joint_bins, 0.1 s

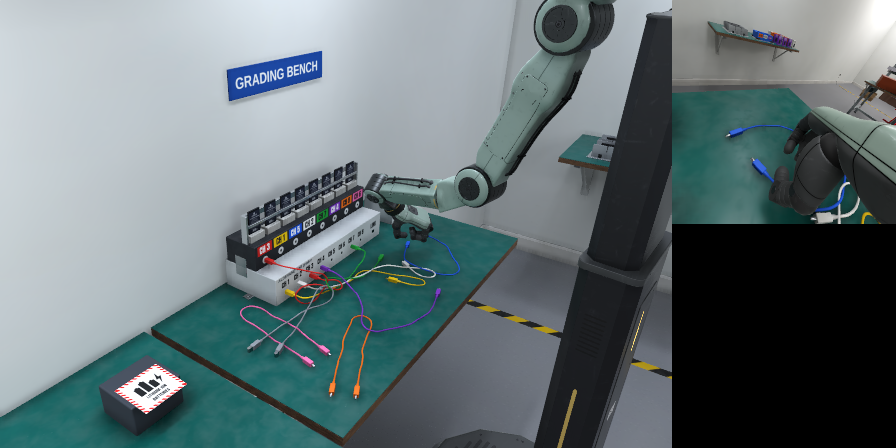R joints 5 16 61 -38 -93 140, 519 -190 49, 19 -22 -96, -72 -70 2, 13, tips 22 34 129, 24 78 130, 8 53 89, -13 48 79. Torso joints 838. Base. Camera -300 1133 860, 58 -68 -45, -75 -66 2

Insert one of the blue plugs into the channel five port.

131 134 115 128 135 127 29 128 128 128 128 128 128 128 128 128 128 128 128 128 128 128 128
